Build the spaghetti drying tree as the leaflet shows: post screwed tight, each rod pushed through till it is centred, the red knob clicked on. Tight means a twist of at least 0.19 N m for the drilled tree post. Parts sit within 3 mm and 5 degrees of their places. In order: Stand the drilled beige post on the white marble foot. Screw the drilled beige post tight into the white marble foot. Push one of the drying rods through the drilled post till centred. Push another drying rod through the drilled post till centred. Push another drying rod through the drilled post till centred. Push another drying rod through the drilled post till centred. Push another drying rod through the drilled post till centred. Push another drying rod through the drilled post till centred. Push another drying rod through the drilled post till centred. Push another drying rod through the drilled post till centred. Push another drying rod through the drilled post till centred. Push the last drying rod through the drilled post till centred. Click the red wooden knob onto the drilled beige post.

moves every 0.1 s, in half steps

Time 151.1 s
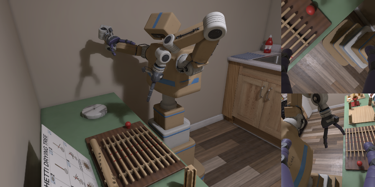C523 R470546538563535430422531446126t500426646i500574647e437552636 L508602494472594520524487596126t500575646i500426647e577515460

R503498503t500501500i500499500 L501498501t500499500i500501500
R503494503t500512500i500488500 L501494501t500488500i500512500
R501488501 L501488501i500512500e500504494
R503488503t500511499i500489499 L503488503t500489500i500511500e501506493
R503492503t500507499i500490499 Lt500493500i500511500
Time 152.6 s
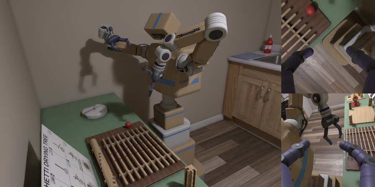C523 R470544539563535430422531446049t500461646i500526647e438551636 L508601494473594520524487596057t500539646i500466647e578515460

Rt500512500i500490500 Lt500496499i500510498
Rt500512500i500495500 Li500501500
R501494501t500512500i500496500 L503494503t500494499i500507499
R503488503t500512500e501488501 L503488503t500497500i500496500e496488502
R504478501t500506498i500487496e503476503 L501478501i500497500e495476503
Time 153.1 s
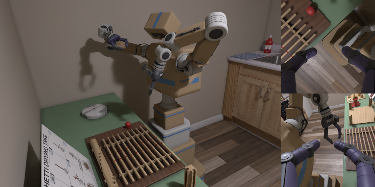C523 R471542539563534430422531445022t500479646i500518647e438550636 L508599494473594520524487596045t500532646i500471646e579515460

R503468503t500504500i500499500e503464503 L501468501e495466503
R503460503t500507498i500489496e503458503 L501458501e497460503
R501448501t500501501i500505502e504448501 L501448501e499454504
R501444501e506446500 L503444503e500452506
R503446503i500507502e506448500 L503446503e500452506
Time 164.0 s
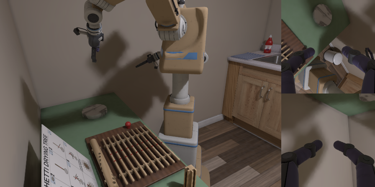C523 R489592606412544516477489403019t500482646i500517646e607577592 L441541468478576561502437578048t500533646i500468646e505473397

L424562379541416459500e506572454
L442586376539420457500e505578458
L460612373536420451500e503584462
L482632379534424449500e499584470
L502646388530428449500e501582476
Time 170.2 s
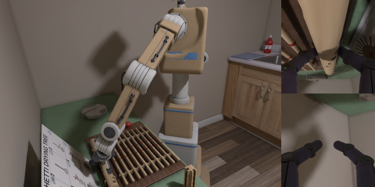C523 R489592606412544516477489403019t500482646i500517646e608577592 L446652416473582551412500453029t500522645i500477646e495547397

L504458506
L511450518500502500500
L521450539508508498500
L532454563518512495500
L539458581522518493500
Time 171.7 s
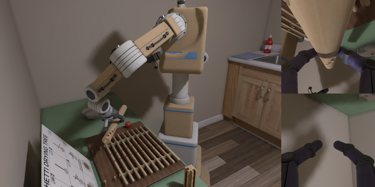C523 R489592606412544516477489403019t500482646i500517646e608577591 L459624457515576563402505518029t500522645i500477646e487531395

L481468527488532514500
L477468525489532518500
L473468525487532520500
L471470523485528521500
L469470523485526523500
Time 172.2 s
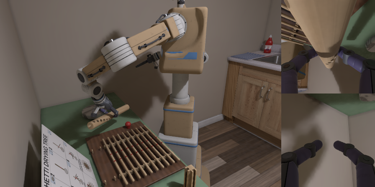C523 R489592606412544516477489403019t500482646i500517646e608577591 L452617462516586548410493544029t500522645i500477646e480528401

L469470521487526524500
L469472523487526524500
L469474523485526525500
L469474523485524525500
L469474523485522527500
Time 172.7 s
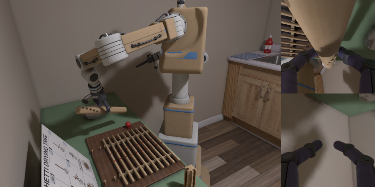C523 R489592606412544516477489403019t500482646i500517646e608577591 L444612467507593535424482563029t500522645i500477646e473524407

L469474525485522529500
L471478523487522528500
L475480523487520526500
L477480519489516522500
L483484517491512518500
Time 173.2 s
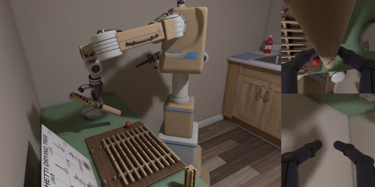C523 R489592606412544516477489403019t500482646i500517646e608577591 L434607472488597523444475579029t500522645i500477646e469522413

L490488510
L498494504498502504500
hold
hold
hold
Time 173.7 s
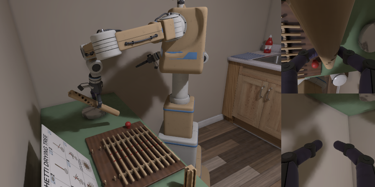C523 R489592606412544516477489403019t500482646i500517646e608577591 L433606473486597522446474580029t500522645i500477646e468522414

hold
L504496500
hold
L504496500
hold
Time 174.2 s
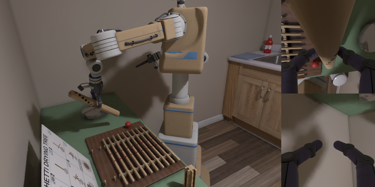C523 R489592606412544516477489403019t500482646i500517646e608577591 L434607473486597522446474580029t500522645i500477646e468522414

hold
B500500498
B503495490
B509486474
B514477456
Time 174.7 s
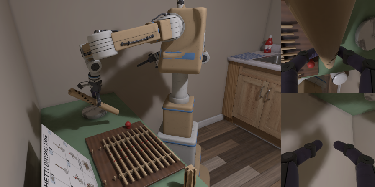C523 R492591612412544520472489405019t500482646i500517646e609577593 L431607482487597523450474583029t500522645i500477646e464522420

B517471444
B519466437
B519467438
B517471446
B513478459
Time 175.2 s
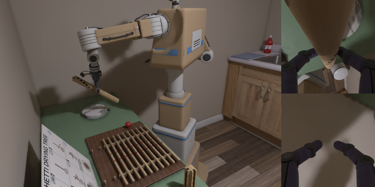C523 R510592643418544538453489412019t500482646i500517646e621576597 L423606528492597524468474591029t500522645i500477646e443522458

B507489478
hold
hold
hold
hold
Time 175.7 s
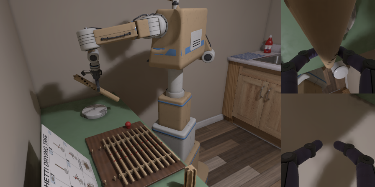C523 R512591644419544540451489413019t500482646i500517646e623576598 L423607532492597525471474592029t500522645i500477646e439522466

hold
hold
hold
hold
hold
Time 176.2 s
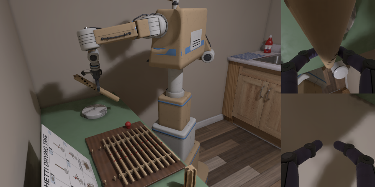C523 R512592645419544540451489413019t500482646i500517646e623577598 L423607532492597525471474592029t500522645i500477646e439522466

hold
L498492507498504507500
L492486515496510514500
L487482525497514522500
L485480530494518527500
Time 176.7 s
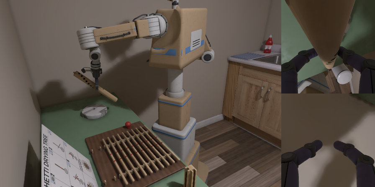C523 R512592645419544540451489413019t500482646i500517646e623577598 L420605535485596523478474594029t500522645i500477646e439521468

L483478533495520529500
L483478531495522529500
L484482528495522531500
L486482528495522531500
L490482526497520528500
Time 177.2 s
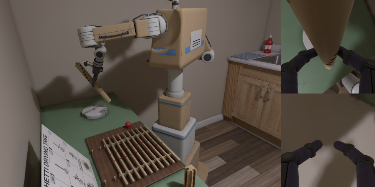C523 R512592645419544540451489413019t500482646i500517646e623577598 L414600544463590524506477597029t500522645i500477646e437520476

L490482526497520528500
L491484524497522528500
L492484521497524528500
L491486518497524528500
L490488516497524528500
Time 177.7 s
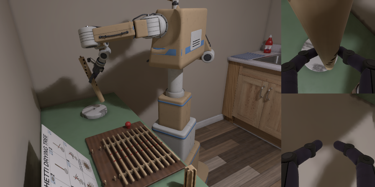C523 R512592645419544540451489413019t500482646i500517646e623577598 L411597550447579530531485594029t500522645i500477646e437521478

L490492509496524527500
L489494506496524527500
L490500503496524527500
L492504501495524525500
L496514499494516515500
